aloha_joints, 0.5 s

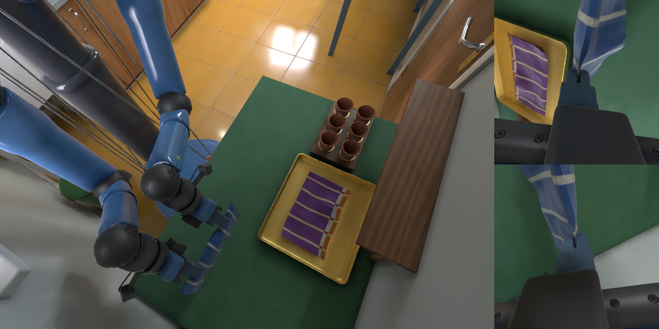R joints 16 7 126 8 -107 -102, 508 -309 165, 46 1 -89, 89 0 46, 2. L joints -50 30 91 -22 -102 -48, 507 -172 165, 47 1 -88, -88 0 -47, 2. Torso joints 641. Base. Camera 656 -197 796, -25 30 -92, 87 48 -8
[-0.877, 0.527, 1.587, -0.381, -1.778, -0.834, 0.02, 0.282, 0.128, 2.206, 0.141, -1.869, -1.783, 0.02, 0.641, 0.000, 0.000, 0.000]

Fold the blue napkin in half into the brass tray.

[-0.766, 0.390, 1.798, -0.398, -1.742, -0.955, 0.03, 0.056, 0.092, 2.232, 0.036, -1.749, -1.613, 0.03, 0.641, 0.000, 0.000, 0.000]
